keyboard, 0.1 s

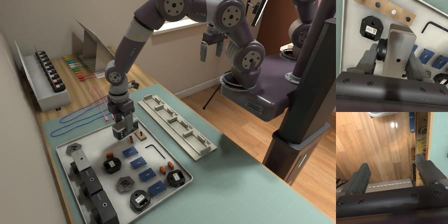R 214 437 1002, 0 100 0, -82 0 -57, 94. L -171 551 623, -1 100 -1, 74 0 -67, 57. Base. Camera 657, 0 62 79, 100 0 0

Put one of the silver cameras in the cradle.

L> d25 r1 w8 q9 x10
